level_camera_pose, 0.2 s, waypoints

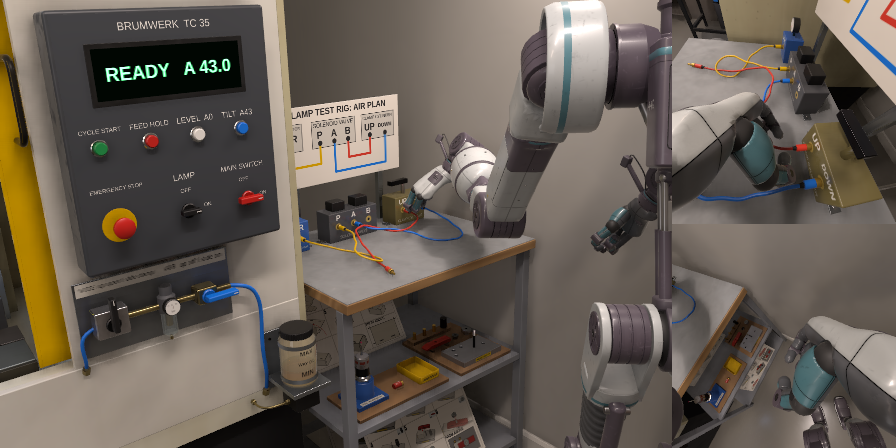R 610 555 1495, -76 66 0, 47 54 69, 15, tips 24 33 133, 26 83 135, 8 55 93. L 235 571 2018, -22 79 58, 73 -26 63, 15, tips 24 -33 133, 26 -83 135, 9 -54 93. Base. Camera 645, -2 29 96, 100 5 0
R653639624424566500547554569015t500500500i500500500m500500500 L559643755478579558573474563015t500500500i500500500m500500500 B500500500

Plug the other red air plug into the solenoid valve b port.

R652639624424566501547554569016i500500501 L558643755479579558574474562017t500501500i500499500
